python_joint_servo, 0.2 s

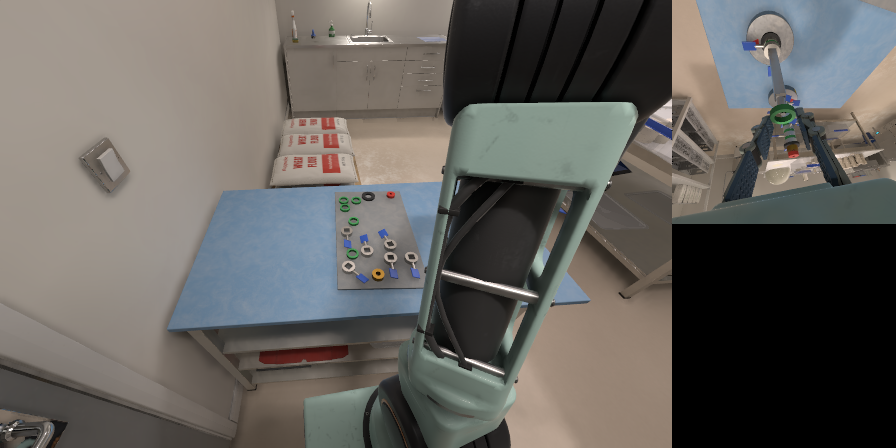R joints -10 13 -45 110 -22 35 55, 441 -361 293, 18 -55 -82, 95 32 -1, 40. Torso joints 341. Base. Camera 1 123 680, 70 -10 -71, -15 -99 0
arm.servo_j([-0.172, 0.231, -0.788, 1.916, -0.385, 0.609, 0.952])
arm.gripper.move(0.040)
torso.move(0.341)
base.move(0.000, 0.000, 0.000)

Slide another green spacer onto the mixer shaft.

arm.servo_j([-0.157, 0.259, -0.781, 1.933, -0.365, 0.573, 0.958])
arm.gripper.move(0.030)
